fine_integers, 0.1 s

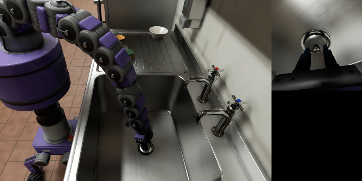R 590 -255 649, 26 -12 -96, 42 91 0, 36. Base. Camera 460 -706 1472, 8 73 -68, 100 -6 5
58994,-25536,64908,6112,27934,-856,3638,0,0,0

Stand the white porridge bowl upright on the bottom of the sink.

58974,-24795,68332,6258,27929,-740,3638,6,10,1
